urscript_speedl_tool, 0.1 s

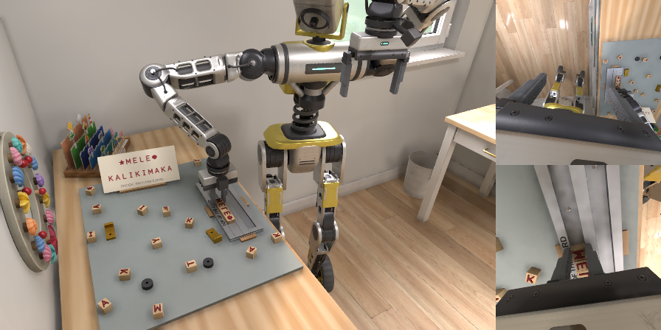R -92 720 905, -4 100 8, 90 0 44, 25. L 276 291 767, 0 100 0, -99 0 -16, 110. Base. Camera 766, 0 54 84, 100 0 0

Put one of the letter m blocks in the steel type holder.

speedl(in_tool([-0.005, -0.008, 0.001, 0.00, 0.00, 0.00]), a=5) # right
rq_move(253) # right
speedl(in_tool([0.000, 0.000, 0.000, 0.00, 0.00, 0.00]), a=5) # left
rq_move(0) # left
set_base([0.000, 0.000, 0.00])
